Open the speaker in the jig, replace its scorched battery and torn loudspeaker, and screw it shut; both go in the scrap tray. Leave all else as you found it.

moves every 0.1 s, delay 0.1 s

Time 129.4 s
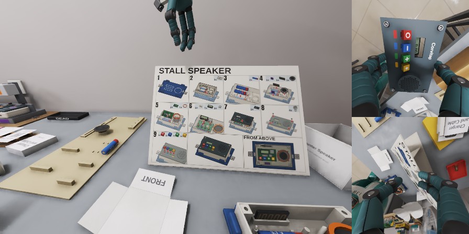C522 R501483343510599487544508589032t500475645i512524647m488524647e568440329 L412530216500600498440501580097t500559645i512445647m488444647e397453146 E454522

R458506479504462503500
R461508481503462503500
R462510483503462503500
R460515483502462503500
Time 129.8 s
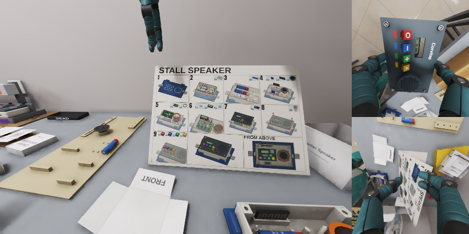C522 R483485335510599498489504599032t500475645i512524647m488524647e553440330 L412530216500600499440501580097t500559645i512445647m488444647e397453146 E454522

R457520483501462503500
R456528486499462503500e465512498
R457535489498461503500e466516497
R462540493498461503500
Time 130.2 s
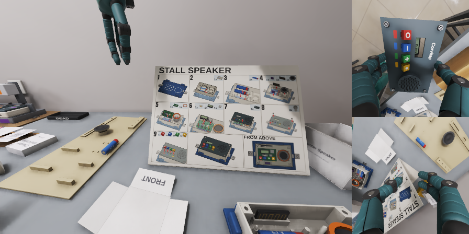C522 R465495328506600502436502577032t500475645i512524647m488524647e538444330 L412530216500600498440501580097t500559645i512445647m488444647e397453146 E454522

R467543495498462503500
R472544497498462503500
R476543498498464503500
R479548499499475502500 Lt500455494i500535497m500535497
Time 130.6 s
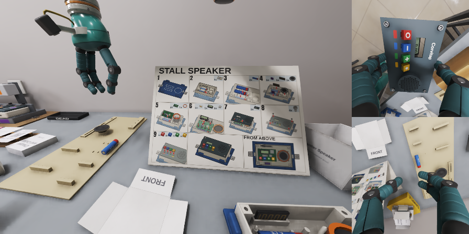C522 R451514326502600501405502530032t500475645i512524647m488524647e526455329 L412530216500600498440501580097t500559645i512445647m488444647e397453146 E454522

R482555499500487502500
R489557499500495501500
R496551500
R499539500
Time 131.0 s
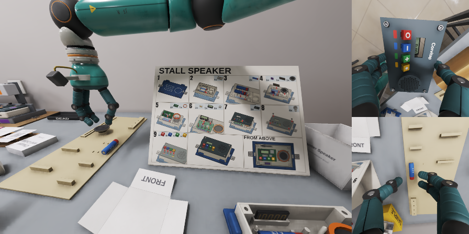C522 R444536325501600500401501512032t500475645i512524647m488524647e519468328 L412530216500600498440501580097t500559645i512444647m488444647e397453146 E454522

R501527501
R500513500
R500504500
R500500500
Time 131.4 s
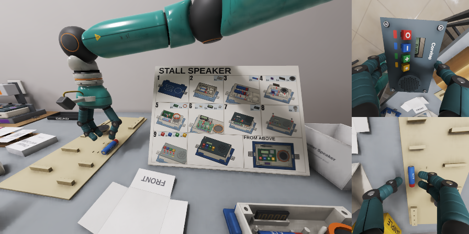C522 R444546325500600500401500512032t500475645i512524647m488524647e518474327 L412530216500600499440501580097t500559645i512444647m488444647e397453146 E454522

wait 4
R501500500
hold
hold
hold
R499508499
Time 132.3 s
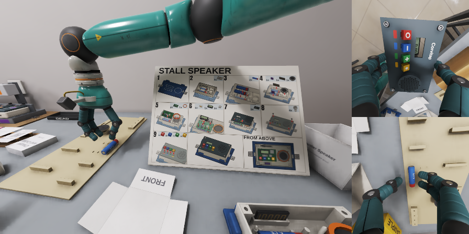C522 R444546325500600500401500513032t500475645i512524647m488524647e519474327 L412530216500600498440501580097t500559645i512444647m488444647e397453146 E454522

R498515498
R498520498500499500500
R498519499
R499519499
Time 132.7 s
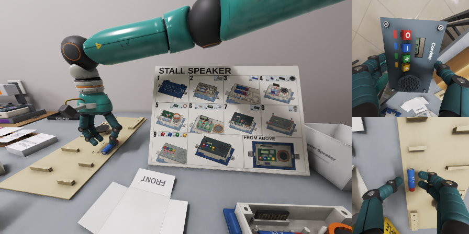C522 R444551324500600500401500512032t500475645i512524647m488524647e518477326 L412530216500600498440501580097t500559645i512444647m488444647e397453146 E454522

R500516500
R500509500
hold
R500500500
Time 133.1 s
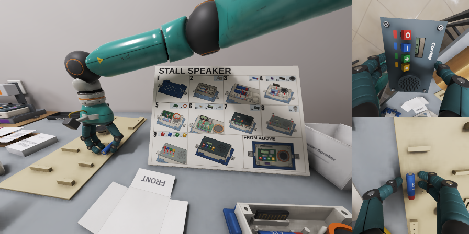C522 R444558324500600500401500512032t500475645i512524647m488524647e517481326 L412530216500600498440501580097t500559645i512444647m488444647e397453146 E454522

hold
Rt500504500i500496500m500496500
Ri500495500m500495500
Rt500505500i500495500m500495500
Rt500504500i500495500m500495500
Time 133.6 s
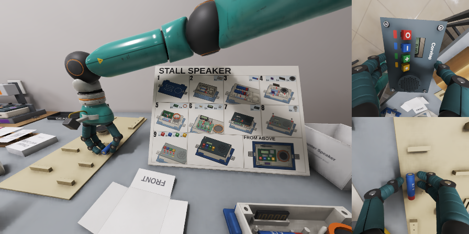C522 R444558324500600500401500512026t500478645i512521647m488521647e517481326 L412530216500600499440501580097t500559645i512444647m488444647e397453146 E454522

Rt500504500i500495500m500495500
Rt500504500i500495500m500495500
Rt500504500i500495500m500495500
Rt500502500i500495500m500495500
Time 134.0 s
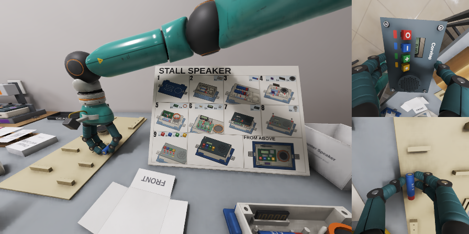C522 R444558324500600500401500512016t500482645i512515647m488515647e517481326 L412530216500600499440501580097t500559645i512444647m488444647e397453146 E454522

Rt500502499i500498499m500498499
Rt500507497i500495497m500495497
Rt500512495i500492496m500491496
Rt500513495i500491497
R500498500m500491497
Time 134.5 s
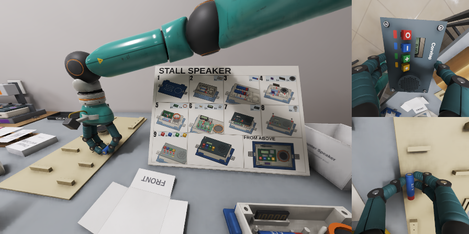C522 R444558324500600500401500512014t500483645i512514646m488514646e517481326 L412530216500600498440501580097t500559645i512444647m488444647e397453146 E454522

R500490500i500491497
R500480500
R500467500
R502456499500501499500
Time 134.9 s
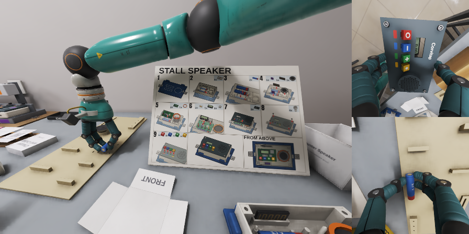C522 R444554324500600500401500512013t500484645i512514646m488514646e517478326 L412530216500600499440501580097t500559645i512444647m488444647e397453146 E454522

R509451496499508499500e510470506
R517453492497516498500
R524463490496523497500
R526474490495525497500
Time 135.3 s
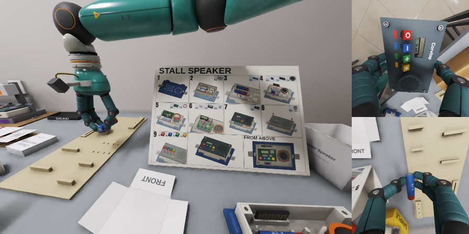C522 R448534323501600499403501523013t500484645i512514646m488514646e522467329 L412530216500600499440501580097t500559645i512444647m488444647e397453146 E454522

R522483492496520497500
R515488494497514498500
R508494496499507499500
hold
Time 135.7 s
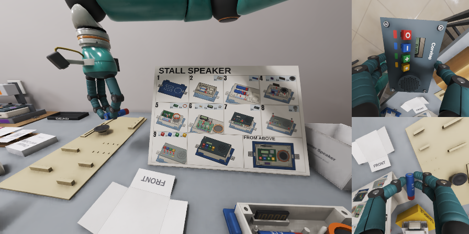C522 R457526319503600493414506551013t500484645i512514646m488514646e530462331 L412530216500600498440501580097t500559645i512444647m488444647e397453146 E454522

hold
hold
hold
B499500499
B493504491
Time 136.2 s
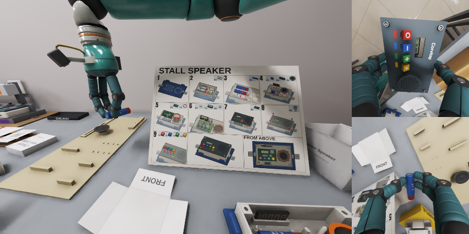C522 R457526319503600492415507552013t500484645i512514646m488514646e530462332 L412530216500600498440501580097t500559645i512444647m488444647e397453146 E454522

B482511476
R501499498500501500500 B470519460
B459525447
B452530437
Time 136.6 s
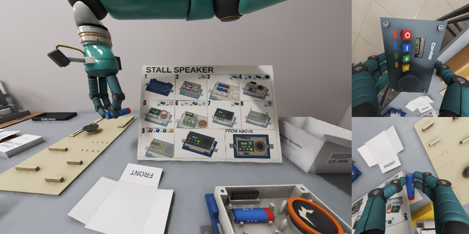C522 R457526319503600492415507553013t500484645i512514646m488514646e527462334 L412530216500600498440501580097t500559645i512444647m488444647e398453146 E454522

B450533433
B452532435
B456529440
B463523451
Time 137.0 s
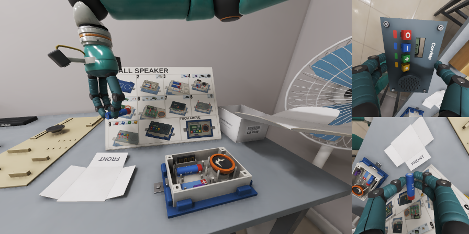C522 R457526319503600492415507553013t500484645i512514646m488514646e527462335 L412530216500600499440501580097t500559645i512444647m488444647e397453147 E454522

B473516465
B487508482
hold
hold
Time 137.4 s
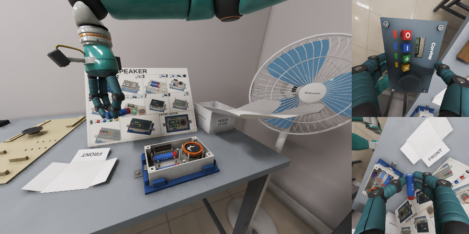C522 R457525319503600493415506553013t500484645i512514646m488514646e530462333 L412530216500600499440501580097t500559645i512444647m488444647e397453147 E454522

hold
hold
hold
hold
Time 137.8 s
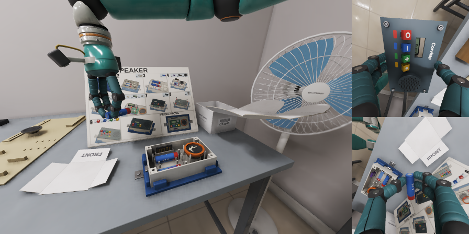C522 R457526319503600492415507553013t500484645i512514646m488514646e530462332 L412530216500600499440501580097t500559645i512444647m488444647e397453147 E454522

hold
hold
hold
R502500499500501500500
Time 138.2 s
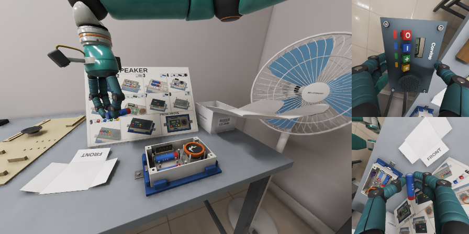C522 R457526319503600492415507553013t500484645i512514646m488514646e530462332 L412530216500600498440501580097t500559645i512444647m488444647e397453146 E454522

R509502497499505500500
R518505493498510499500
R531508489497517499500
R542511485496523499500
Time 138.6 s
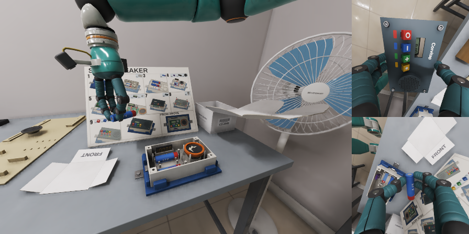C522 R463527317503599490421509561013t500484645i512514646m488514646e534462333 L412530216500600499440501580097t500559645i512444647m488444647e397453146 E454522

R551513482494528499500
R554515480494530500500
R547520482495526500500
R535524487496520500500
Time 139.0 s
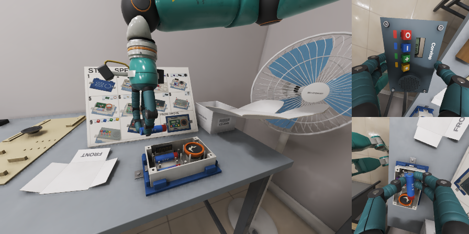C522 R484533309497598482452514587013t500484645i512514646m488514646e555463335 L412530216500600499440501580097t500559645i512444647m488444647e397453146 E454522

R519524493497511500500e518504499
R506521498
R500513500500500499500
hold
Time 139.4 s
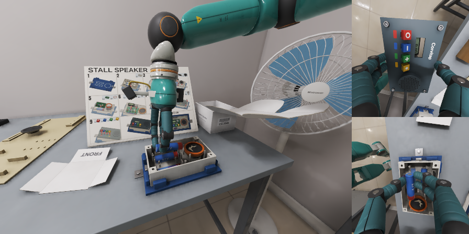C522 R491542306494598479464518592013t500484645i512514646m488514646e565465335 L412530216500600498440501580097t500559645i512444647m488444647e397453146 E454522

hold
hold
R500505499
R499511498500501500500
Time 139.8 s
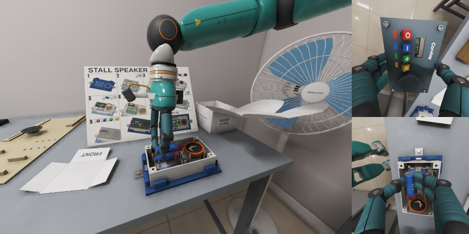C522 R491543306495598480464517592013t500484645i512514646m488514646e564465335 L412530216500600499440501580097t500559645i512444647m488444647e397453146 E454522

R499515498
R500516499
R500516500
R500512500
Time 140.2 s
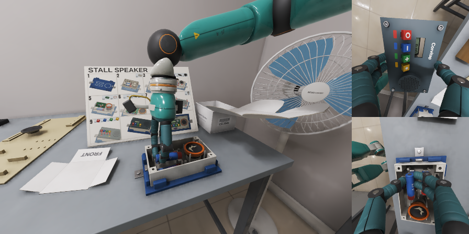C522 R491549305495598479465518592013t500484645i512514646m488514646e563468336 L412530216500600498440501580097t500559645i512444647m488444647e397453146 E454522

R501509501500500501500
R502506501
R503503501
R503501501
